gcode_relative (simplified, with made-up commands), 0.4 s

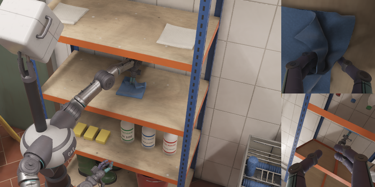R 300 18 975, 25 97 0, -85 22 -48, 18, tips 0 -15 96, 8 14 96, -8 14 96. L 187 615 967, -11 12 -99, -9 99 13, 27, tips 0 20 96, 8 -19 97, -8 -19 97. Camera 796 -934 2342, -26 70 -66, 94 35 1

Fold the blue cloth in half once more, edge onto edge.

T1 G91 G1 X0.0 Y0.0 Z0.0 A0.0 B0.0 C0.0 S17.4
T2 G91 G1 X-1.4 Y3.2 Z0.0 A0.0 B0.0 C0.0 S28.2
